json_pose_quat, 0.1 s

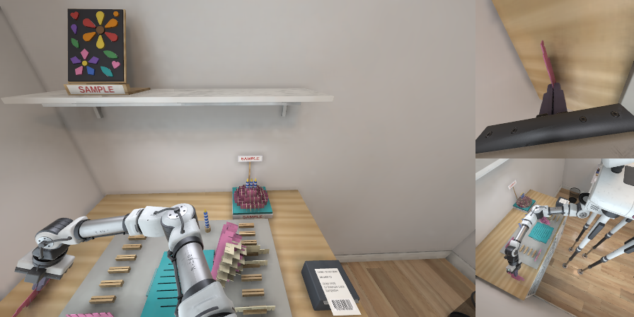R 529 620 53, -21 51 -83, 1 -85 -52, 1. Base. Camera 261 -3 652, 87 -3 -49, -4 -100 0
{"arm": {"position": [0.529, 0.620, 0.053], "rotation": [0.270, -0.957, -0.033, 0.099], "gripper": 0.001}, "base": [0.000, 0.000, 0.000]}

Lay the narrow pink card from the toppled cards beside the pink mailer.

{"arm": {"gripper": 0.041}}
